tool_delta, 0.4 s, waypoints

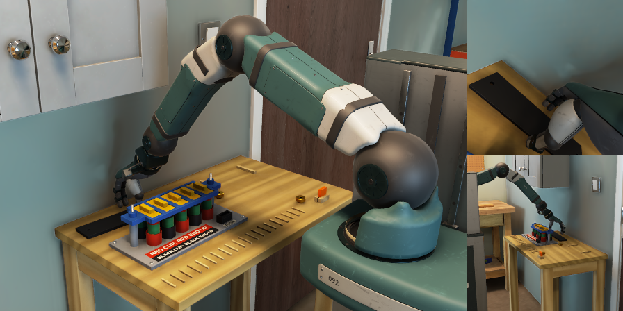R -242 602 1212, 0 100 1, -68 -1 74, 66, tips 15 7 124, 21 87 125, 4 87 126. Base. Camera 628, 1 35 93, 100 -2 0

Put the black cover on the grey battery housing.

R500499513501500500499t500500500i500500500m500500500 B501500500
